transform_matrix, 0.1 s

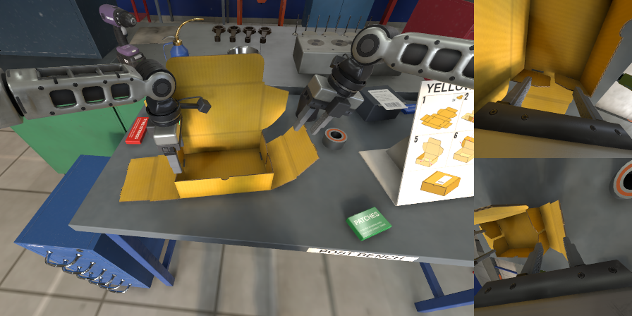R 523 -171 150, 6 34 -94, 10 -94 -33, 40. L 489 152 84, 0 0 -100, -99 -12 0, 82. Base. Head 0 49. Camera 116 0 500, 66 0 -75, 0 -100 0
right matrix: 0.993 0.100 0.056 0.523 0.076 -0.939 0.337 -0.171 0.086 -0.330 -0.940 0.150; gripper: 0.040
left matrix: 0.116 -0.993 0.000 0.489 -0.993 -0.116 -0.002 0.152 0.002 0.001 -1.000 0.084; gripper: 0.082
base: 0.000 0.000 0.000
head: 0.001 0.855

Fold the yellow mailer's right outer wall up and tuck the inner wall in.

right matrix: 0.981 0.098 0.165 0.526 0.026 -0.919 0.393 -0.210 0.190 -0.381 -0.905 0.145
left matrix: 0.112 -0.994 -0.014 0.487 -0.994 -0.112 0.000 0.154 -0.001 0.014 -1.000 0.069; gripper: 0.083
